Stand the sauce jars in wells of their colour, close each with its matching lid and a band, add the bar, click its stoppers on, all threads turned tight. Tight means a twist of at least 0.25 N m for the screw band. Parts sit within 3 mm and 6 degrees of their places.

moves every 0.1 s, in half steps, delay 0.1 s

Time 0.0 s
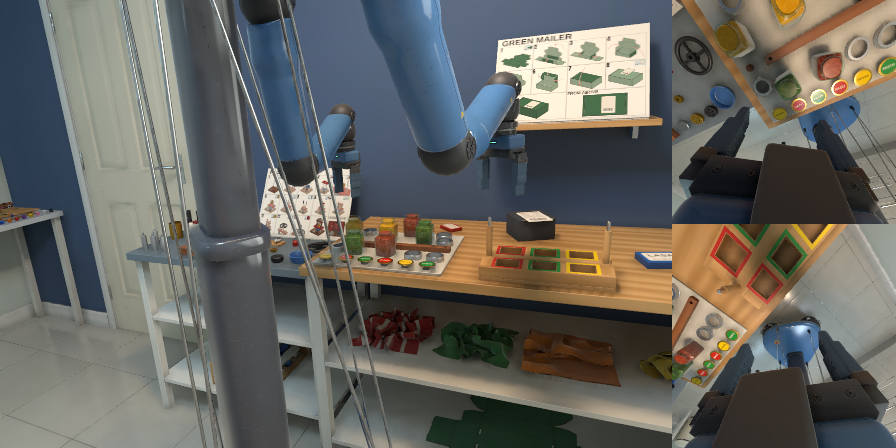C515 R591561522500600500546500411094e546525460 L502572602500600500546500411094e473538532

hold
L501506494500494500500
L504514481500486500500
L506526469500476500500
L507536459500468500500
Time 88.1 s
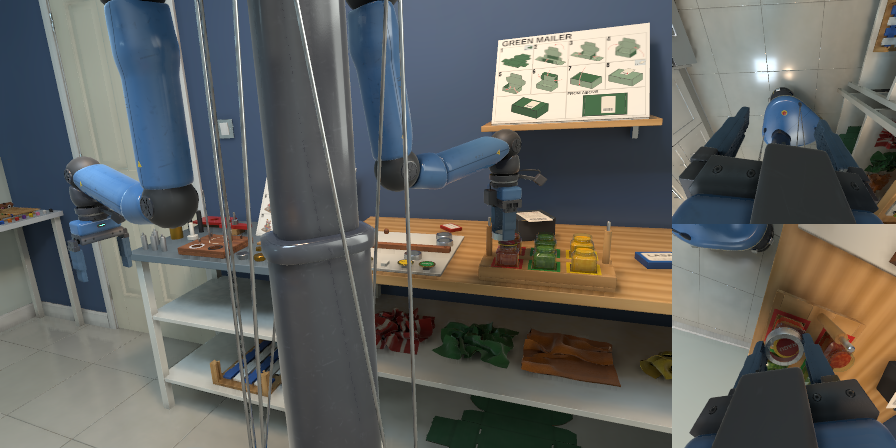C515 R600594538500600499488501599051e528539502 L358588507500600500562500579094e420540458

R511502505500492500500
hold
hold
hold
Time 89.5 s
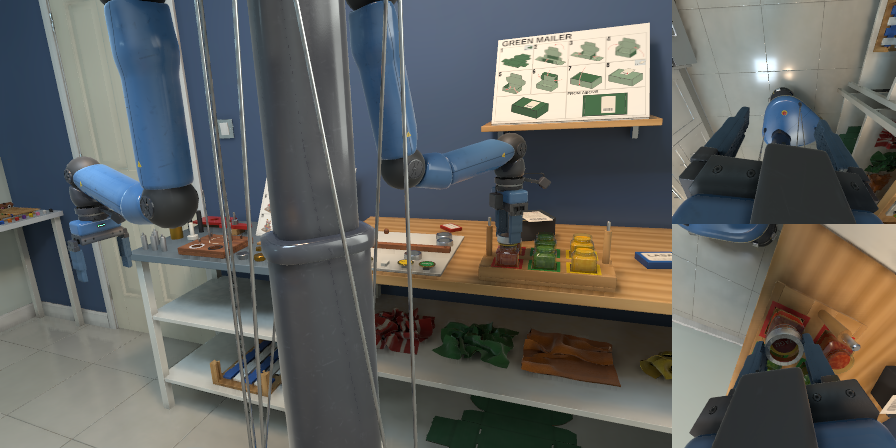C515 R603596539500600499483501598051e532539503 L358589507500600500562500579094e420540458

R500508500
R500508500
R500510500
R500510500
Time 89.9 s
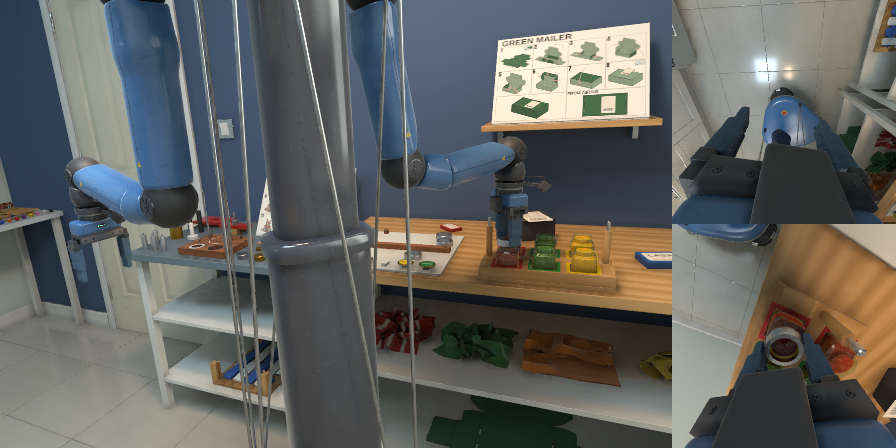C515 R603599539500600499483501598051e532538503 L358589507500600500562500579094e420540458

R500506500
R500502500502498500500
hold
R500502500500500500500
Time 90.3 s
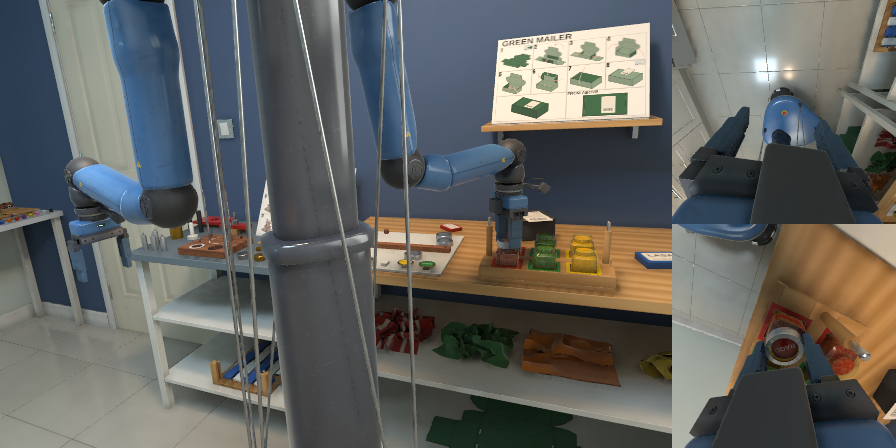C515 R603600539500600500482500598051e532539503 L357589507500600500562500579094e420540458

hold
hold
R502502500500528500500
R502502500500558500500
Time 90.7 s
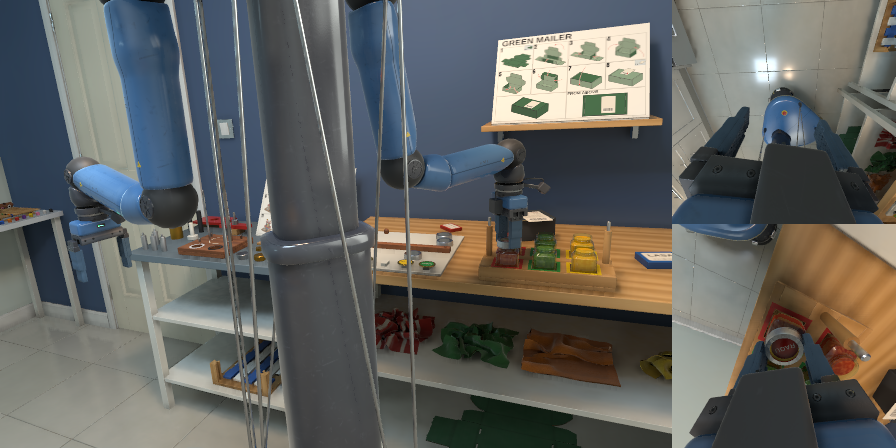C515 R603600539501600499491501600051e531539503 L357589507500600500562500579094e420540458

R500502500500582500500
R500502500500598500500
R500502500502604500500
R500502500502608500500
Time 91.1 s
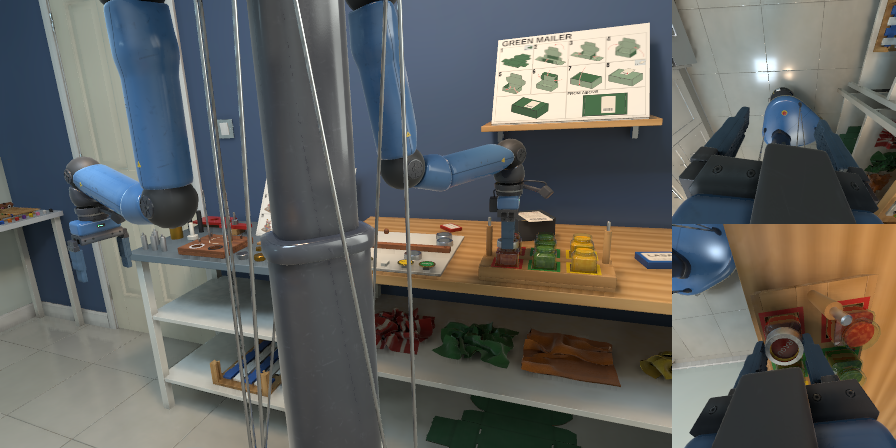C515 R603600538500600499557501582051e532539503 L357589507500600500562500579094e420540458

R500502500500608500500
R500502500500606500500
R500502500502606498500
R500502502502606498500
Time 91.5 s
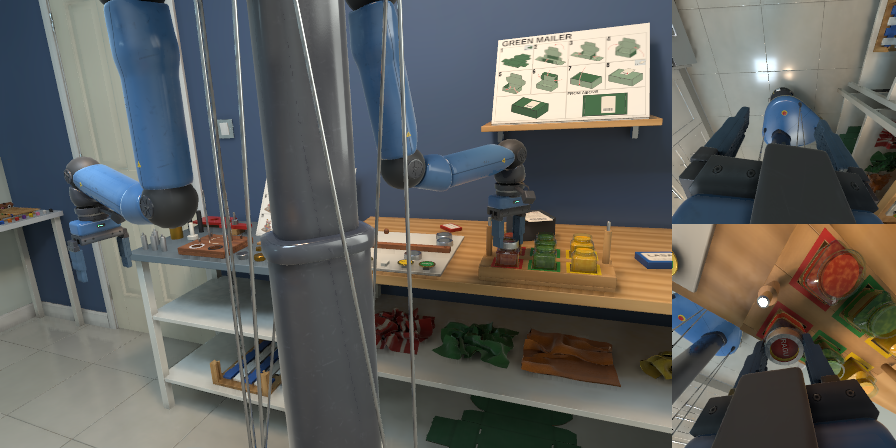C515 R603600538500600499599500514051e532539503 L358589507500600500562500579094e420540458

R500504502500606498500
R502504502500606498500
R502504502500604498500
R502504502500604498500
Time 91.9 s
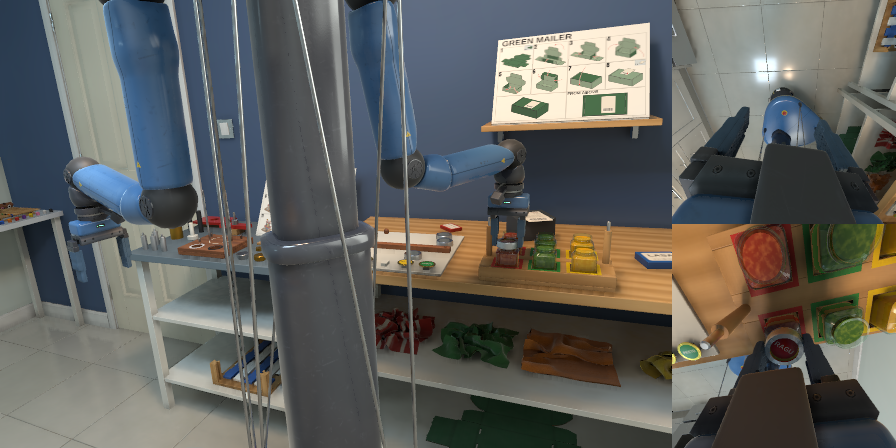C515 R603600539500600499579500438051e532538503 L357589506500600500562500579094e420540458

R502504502500606498500
R502504500500606498500
R502504500500606498500
R502504500500606498500
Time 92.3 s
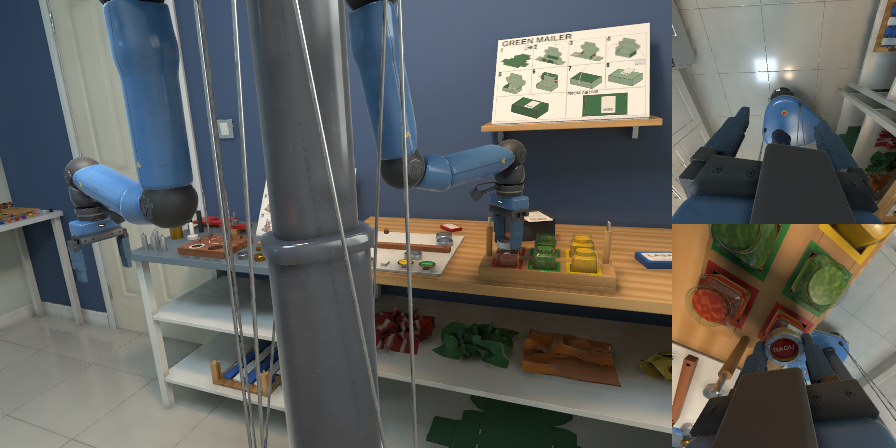C515 R603600539500600500519500402051e532539503 L357589507500600500562500579094e420540458

R502504500498606500500
R500504500498606500500
R500504500500606500500
R500504500500606500500
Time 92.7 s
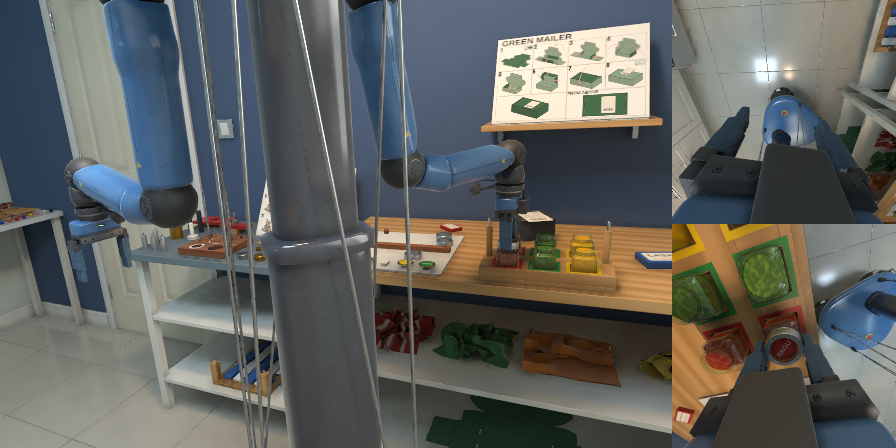C515 R603600539500600500434500425051e532539503 L357589507500600500562500579094e420540458

R500504500500604500500
R500504500500604500500
R500504500500606500500
R502504500500606500500
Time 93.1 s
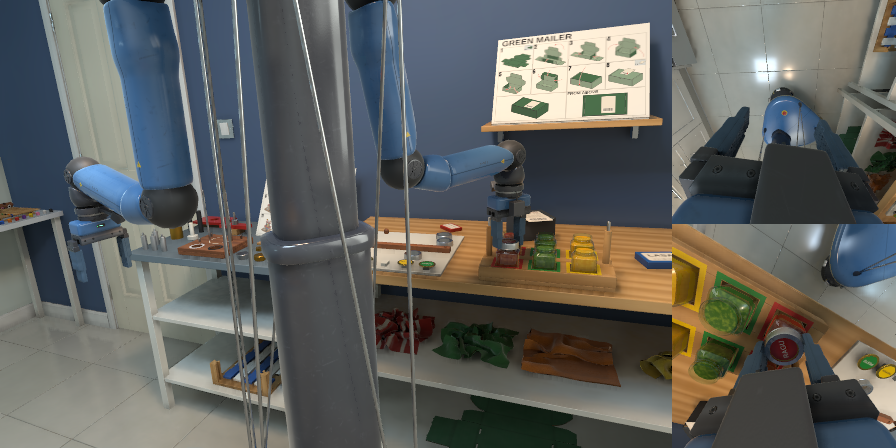C515 R603600539501600500400501497051e531539503 L357589507500600500562500579094e420540458

R500504500500606500500
R500504500500604500500
R500504500500588500500
R500504500500568500510
